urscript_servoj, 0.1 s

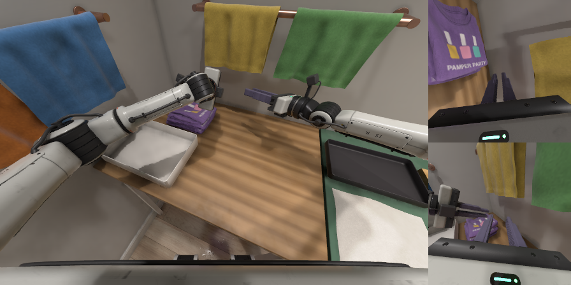R joints 75 56 -92 95 -105 -4 22, 663 -146 975, 75 64 -16, 59 -76 -29, 37. L joints 71 13 -73 79 22 -61 -38, 715 -11 948, 84 -19 -52, 48 -22 85, 13. Torso joints 315. Base. Head 0 50. Camera 147 0 1280, 64 0 -77, 0 -100 0
servoj([1.3077, 0.9692, -1.5995, 1.6507, -1.8288, -0.0694, 0.3852]) # right
rq_move(181) # right
servoj([1.2381, 0.2224, -1.2700, 1.3747, 0.3753, -1.0689, -0.6594]) # left
rq_move(229) # left
set_torso([0.315])
set_base([0.000, 0.000, 0.0000])
set_head([0.0014, 0.8719])

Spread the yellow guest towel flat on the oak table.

servoj([1.1033, 0.9361, -1.3402, 1.6464, -1.6997, -0.0300, 0.2753]) # right
servoj([1.2175, 0.2425, -1.2657, 1.4150, 0.2973, -1.0603, -0.5997]) # left
rq_move(219) # left
set_base([0.000, 0.000, 0.0002])
